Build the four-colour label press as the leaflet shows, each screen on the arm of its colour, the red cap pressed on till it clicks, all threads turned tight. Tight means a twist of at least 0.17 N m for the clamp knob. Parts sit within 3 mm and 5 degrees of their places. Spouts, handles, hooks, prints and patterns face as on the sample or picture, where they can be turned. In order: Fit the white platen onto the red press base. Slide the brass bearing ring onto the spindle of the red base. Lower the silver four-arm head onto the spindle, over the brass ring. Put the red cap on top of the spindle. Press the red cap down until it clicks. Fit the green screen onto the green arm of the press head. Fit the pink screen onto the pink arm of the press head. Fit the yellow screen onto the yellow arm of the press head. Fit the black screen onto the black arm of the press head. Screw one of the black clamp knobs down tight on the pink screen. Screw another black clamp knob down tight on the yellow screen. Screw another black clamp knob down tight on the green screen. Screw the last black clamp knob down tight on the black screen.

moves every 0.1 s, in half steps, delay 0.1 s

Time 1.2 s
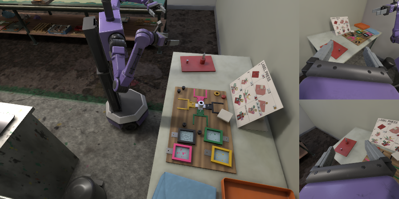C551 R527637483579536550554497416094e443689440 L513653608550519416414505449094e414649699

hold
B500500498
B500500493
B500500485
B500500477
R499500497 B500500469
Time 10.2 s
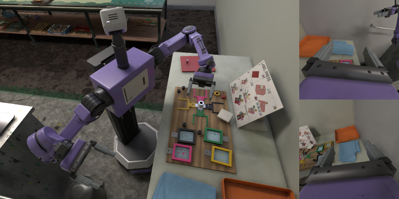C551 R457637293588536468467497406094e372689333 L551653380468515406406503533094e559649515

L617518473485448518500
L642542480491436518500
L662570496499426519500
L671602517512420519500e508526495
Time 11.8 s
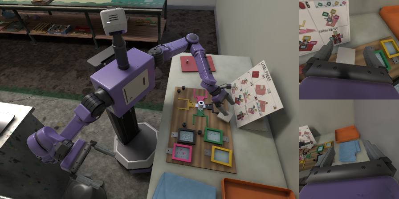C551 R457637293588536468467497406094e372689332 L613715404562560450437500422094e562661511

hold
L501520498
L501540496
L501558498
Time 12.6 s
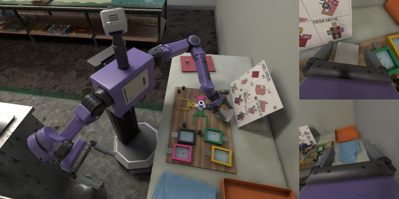C551 R457637293588536468467497406094e372689333 L613727404562560450438500422094e564663508

L500528500
hold
hold
hold
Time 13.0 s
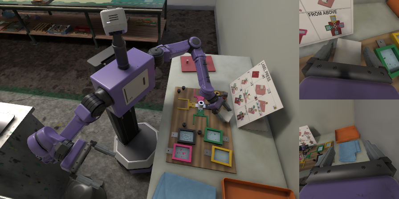C551 R457637293588536468467497406094e372689333 L613732404562560450437500422094e565665506

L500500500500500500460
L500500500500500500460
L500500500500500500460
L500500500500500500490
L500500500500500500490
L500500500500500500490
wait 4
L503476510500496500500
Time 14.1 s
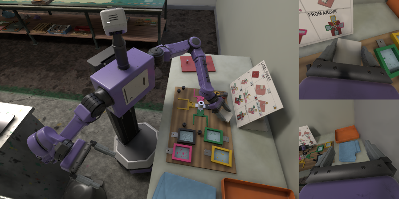C551 R457637293588536468467497406094e372689333 L613732404562560450437500422077e565665506

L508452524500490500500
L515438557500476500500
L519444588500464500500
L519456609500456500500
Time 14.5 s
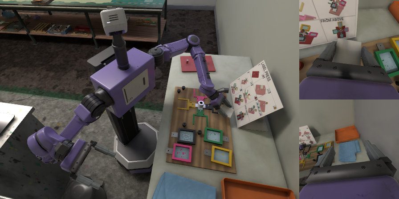C551 R457637293588536468467497406094e372689333 L614725409566560456444500417078e563663510

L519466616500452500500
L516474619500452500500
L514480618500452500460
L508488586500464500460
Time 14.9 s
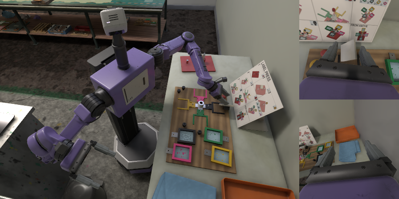C551 R457637293588536468467497406094e372689333 L617719429576560475469500405066e556663520

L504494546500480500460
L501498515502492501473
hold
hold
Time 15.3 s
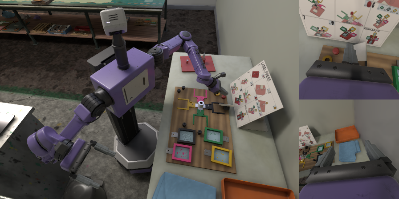C551 R457637293588536468467497406094e372689333 L618717438578560485481500402000e552663524

hold
L501482496500512500540
L503468491500524500540
L503464486500536500540
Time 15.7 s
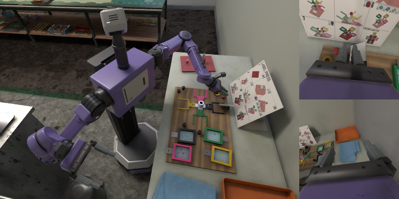C551 R457637293588536468467497406094e372689333 L618716438578561483478500402034e552663525

L502474484498542499540
L503484482498544499535
L504490482499546497500
L503494482499546497500
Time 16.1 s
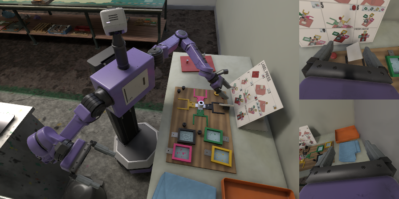C551 R457637293588536468467497406094e372689333 L618712435571561464455500411094e546664529

L503498482498546499500
L500500483498546499500
L500502483498546499500
L500506483498546499500
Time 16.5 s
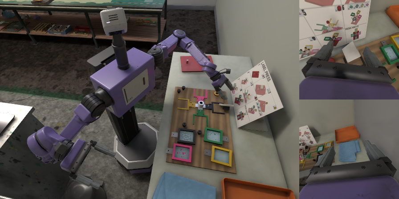C551 R457637293588536468467497406094e372689333 L619711431558560445432500427094e543664532

L500506483498546499500
L499508485500546500500
L499508485500546500500
L499510485498546499500
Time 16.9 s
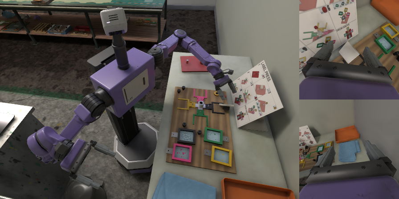C551 R457637293588536468467497406094e372689333 L619713429541560431414500449094e544664531

L497512484498546499500
L497514486498546499500
L495514485498546499500
L496516488498546499500
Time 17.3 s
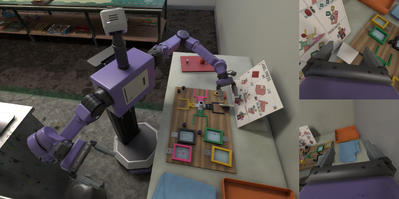C551 R457637293588536468467497406094e372689333 L619715426521559422403500474094e548664528

L496520488498546499500
L498528489498546499500
L498534489498546499500
L497538490498538499500
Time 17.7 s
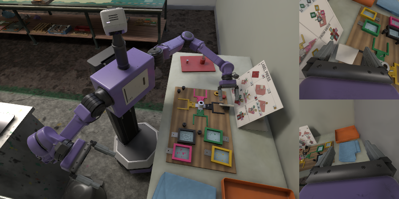C551 R457637293588536468467497406094e372689333 L618719424498558419400500502094e555662521

L498540495498528499500
L497530497
hold
hold
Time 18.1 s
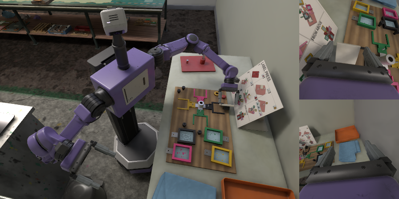C551 R457637293588536468467497406094e372689333 L618725423486557419402500517094e562662513

hold
hold
L502516501
L503532503
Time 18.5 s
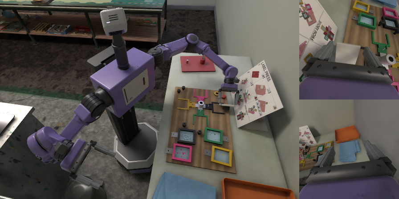C551 R457637293588536468467497406094e372689333 L618725423486557419401500517094e562662512

L503546503
L501546503
L500536500
L500522500
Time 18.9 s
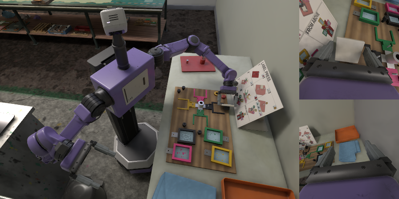C551 R457637293588536468467497406094e372689333 L618733423486557419402500517094e563664510

L500510500
hold
hold
L500500500500500500460
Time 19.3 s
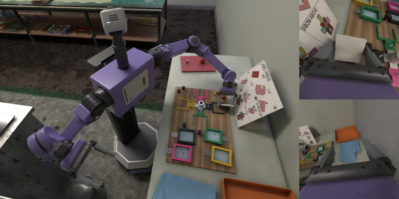C551 R457637293588536468467497406094e372689333 L618735423486557419401500517094e564665509

L500500500500500500460
L500500500500500500460
L500500500500500500490
L500500500500500500490
L500500500500500500490
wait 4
L500480500505504498500
L499460497512506496500
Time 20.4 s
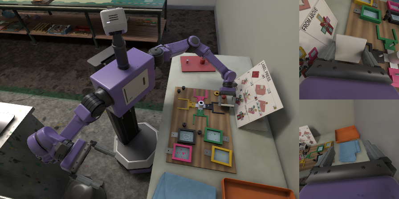C551 R457637293588536468467497406094e372689333 L618735423486557419401500517077e564665509

L498456495523510496500
L494468493533512493500
L494484493538516491500
L496492492540516489500
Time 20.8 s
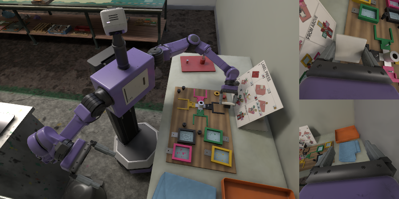C551 R457637293588536468467497406094e372689333 L617729423483566427403500522077e564661509

L498498495540516489500
L498500495538516489500e518482464
L498504495539516487500
L500506496538516484500
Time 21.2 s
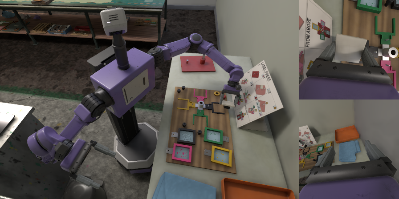C551 R457637293588536468467497406094e372689333 L617728422482583447405500532077e566657504

L500508496538516484500
L500510496538516484500
L500514494538516484500
L502518494537516482500
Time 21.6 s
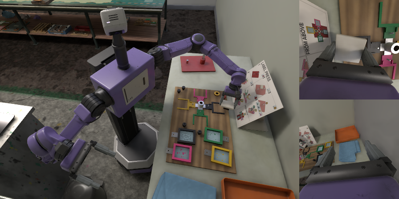C551 R457637293588536468467497406094e372689333 L617729421486594469409500541077e569654497

L501526496532514484500
L501532498525512486500
L501530498514508490500
L500524500
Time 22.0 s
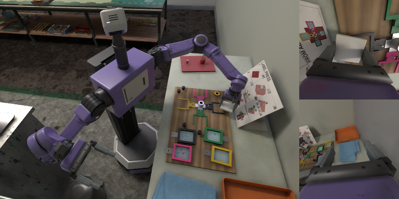C551 R457637293588536468467497406094e372689333 L617733420494599489413500549077e571651488

L500512500
hold
hold
hold
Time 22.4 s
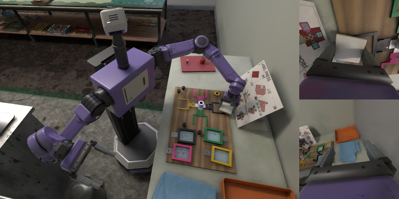C551 R457637293588536468467497406094e372689333 L617736420496600492414500550077e572651486

L500500500500500500516
hold
hold
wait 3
L500474500
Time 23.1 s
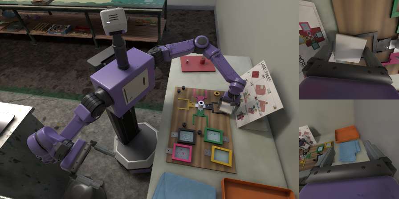C551 R457637293588536468467497406094e372689333 L617737420496600492414500550093e572651486

L500452500499498502500
L498444499494486504500
L496456499487474506500
L497472497482464508500
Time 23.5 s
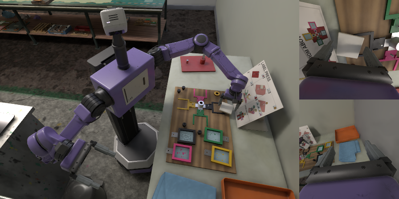C551 R457637293588536468467497406094e372689333 L617729420495599490412500547093e571649488

L499482497480462508500
L497490497480460508500
L498492495481460506500
L498492495479460505500
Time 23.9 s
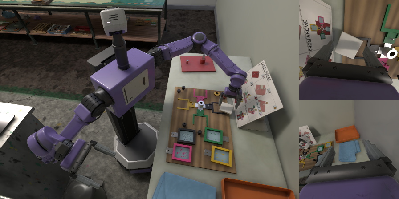C551 R457637293588536468467497406094e372689333 L617726419495597477403500525093e569650494

L500494496480462503500
L500494496478462502500
L501496496478462501500
L501496496478460501500
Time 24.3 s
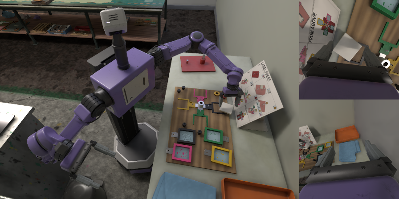C551 R457637293588536468467497406094e372689333 L616725418500593464400500501093e567653501

L503496497479460499500
L503496497478460496500
L504498500479460494500
L503498499479460494500
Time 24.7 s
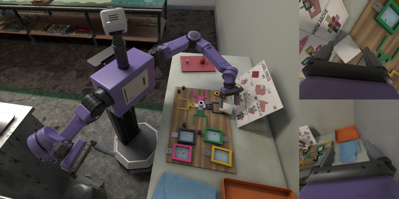C551 R457637293588536468467497406094e372689333 L617724418511588454403500477093e564655508

L503498499481460493500
L505498498481462493500
L504498500480462490500
L504498500481460489500
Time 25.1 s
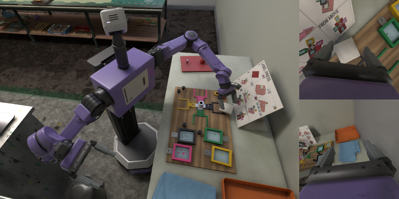C551 R457637293588536468467497406094e372689333 L618724417527582449411500454093e560658514

L504498501481460489500
L504500501483460487500
L506500502483460487500
L506502502484460486500
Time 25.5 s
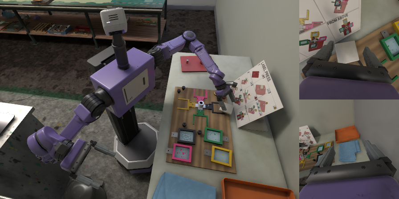C551 R457637293588536468467497406094e372689333 L619724418545573449425500434093e558660518

L507502505485460484500
L505504504487460482500
L505504504489464483500
L504502501492474488500
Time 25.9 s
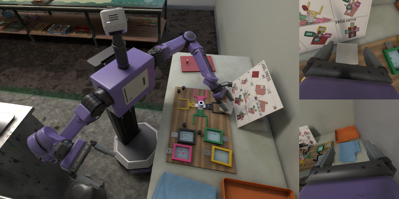C551 R457637293588536468467497406094e372689333 L619725418563564456443500418093e558661517

hold
hold
hold
hold
L499524502
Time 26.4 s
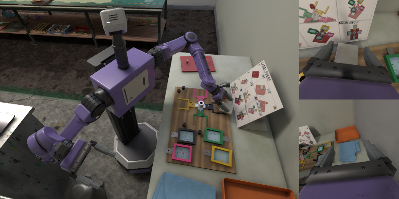C551 R457637293588536468467497406094e372689333 L620725419569560460450500414093e560661516

L499544502
L499548502
L500532500
hold
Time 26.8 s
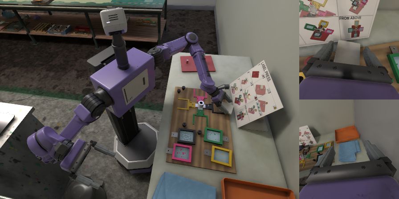C551 R457637293588536468467497406094e372689333 L620731419569560460450500414093e561661514

hold
hold
L500500500500500500460
L500500500500500500460
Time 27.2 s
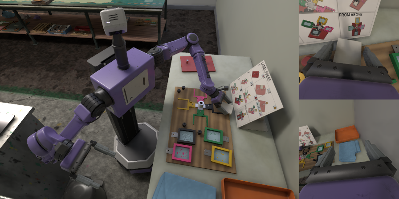C551 R457637293588536468467497406094e372689333 L620732419569560460450500414093e561661513

L500500500500500500460
L500500500500500500490
L500500500500500500490
L500500500500500500490
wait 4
L500476511500496500500
L501452526500490500500
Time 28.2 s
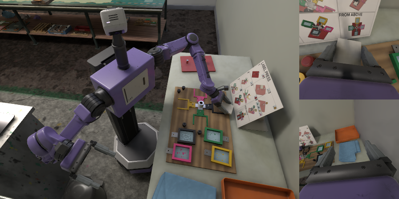C551 R457637293588536468467497406094e372689333 L620732419569560460450500414077e561661513

L501438556500478500500
L499442583500466500500
L495454605500456500500
L494464613500452500500
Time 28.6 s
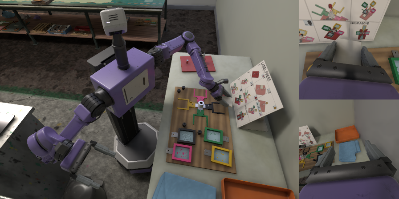C551 R457637293588536468467497406094e372689333 L620722429574561470462500407077e556662520

L491474616500452500500
L489478615501452498500
L485482616501452498500
L483484615501450498500e451514535
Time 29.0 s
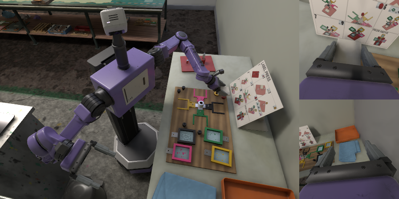C551 R457637293588536468467497406094e372689333 L618718449579560492490499401077e546667530

L481488615500450500500e452510531
L476490615502450501500e453508529
L473492614502452501500e452506527
L470492615502452501500
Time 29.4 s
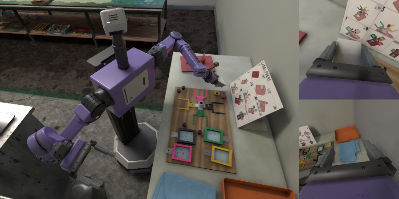C551 R457637293588536468467497406094e372689333 L614715469578561515519499402077e537669535

L468494614501452498500
L465494613501450498500
L463496612501450498500
L459496611502450501500
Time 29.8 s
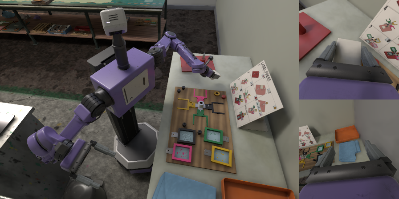C551 R457637293588536468467497406094e372689333 L608714489571560536546499411077e527671540

L456498612502452501500
L452498612502452501500
L450500612500452500500
L447500608500450500500
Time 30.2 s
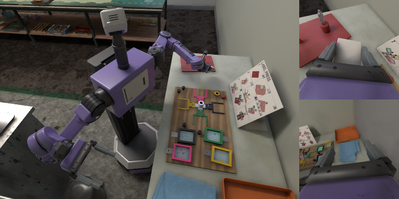C551 R457637293588536468467497406094e372689333 L600714508558561555569500428077e518671543

L445502608501450498500
L441504606503450499500
L439506607502452501500
L437506607502452501500e451486505
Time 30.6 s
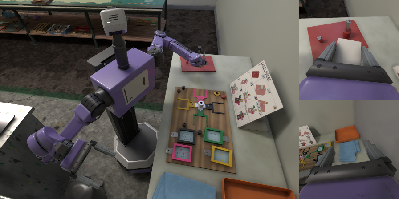C551 R457637293588536468467497406094e372689333 L590715526539560569587499451077e509670544

L436508604500452500500e452486503
L434510597500454500500
L440514587500458500500
L447518574502464501500
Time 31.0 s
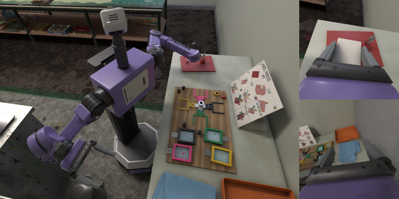C551 R457637293588536468467497406094e372689333 L579716544518561577597499477077e500668545

L458520557502472501500
L468522541502480501500
L481516523500488500500
hold
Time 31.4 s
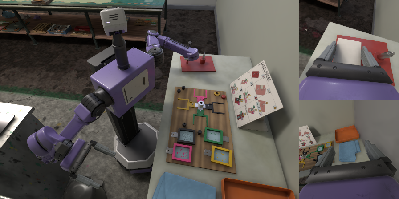C551 R457637293588536468467497406094e372689333 L572720554505560580600500494077e495668545

L497502503
L500500500
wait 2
L501504498
L499508497
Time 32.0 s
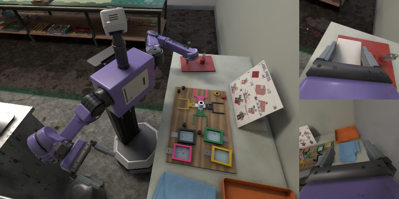C551 R457637293588536468467497406094e372689333 L571721555504560580600500495077e494669545

L499512497
L498514499
L500516500
L500518500
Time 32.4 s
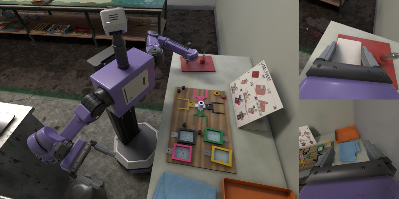C551 R457637293588536468467497406094e372689333 L571722555504560580600500495077e495670545

L500524500
L500528500e508500501
L500526500e510494502
L500520500e512488502
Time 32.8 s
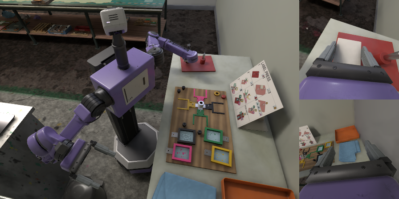C551 R457637293588536468467497406094e372689333 L571726555504560580600500495077e495671545

hold
hold
hold
hold
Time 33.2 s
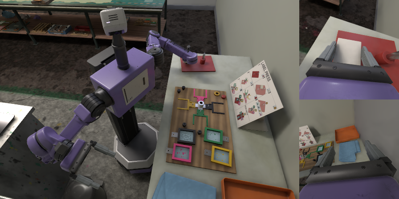C551 R457637293588536468467497406094e372689333 L571729555504560580600500495077e497669545

L500502500500500500515
hold
hold
hold
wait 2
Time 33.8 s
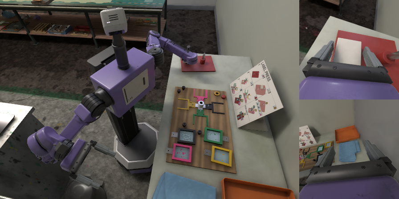C551 R457637293588536468467497406094e372689333 L571729555504560580600500495092e497669545

L500474500
L504450495500502500500
L520438475500514500500
L538446450498526499500
L554462430497538501500
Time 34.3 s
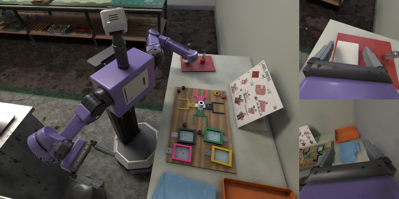C551 R457637293588536468467497406094e372689333 L572723553506560579600500493092e496667545

L559476422497542501500
L558488417497544501500
L557494415497546501467
L555498414497546501500
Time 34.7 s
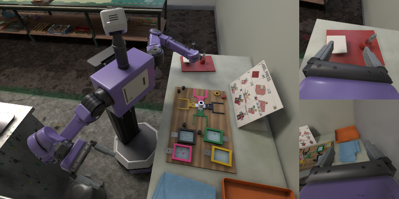C551 R457637293588536468467497406094e372689333 L582717540524562575595500469092e500667545

L554500413497546501500
L552502411497544501500
L548504411497544501500
L547506409497546501500
